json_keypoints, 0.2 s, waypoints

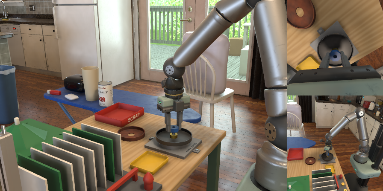R 426 -70 74, 0 0 -100, -54 -84 0, 34. Base. Camera -58 817 533, 54 -78 -32, -83 -56 -2
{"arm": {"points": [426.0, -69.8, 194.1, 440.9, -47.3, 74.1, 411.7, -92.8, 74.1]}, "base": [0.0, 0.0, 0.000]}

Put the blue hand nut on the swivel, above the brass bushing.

{"arm": {"points": [425.7, -69.9, 191.6, 431.3, -61.8, 71.6, 420.5, -78.6, 71.6]}, "base": [0.0, -0.1, 0.000]}
